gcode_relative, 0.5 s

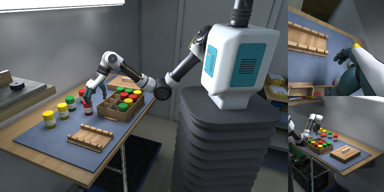R 552 -195 128, 0 0 -100, 79 61 0, 71, tips 15 3 124, 24 90 125, 6 90 125, -10 40 66, -21 39 59. Base. Camera 381 681 603, -7 -88 -46, -100 8 1

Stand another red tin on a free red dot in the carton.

G91 G1 X1.4 Y1.0 Z-0.5 A0.0 B0.0 C0.0 S71.1
M100 (base) 102.8 86.8 -12.8
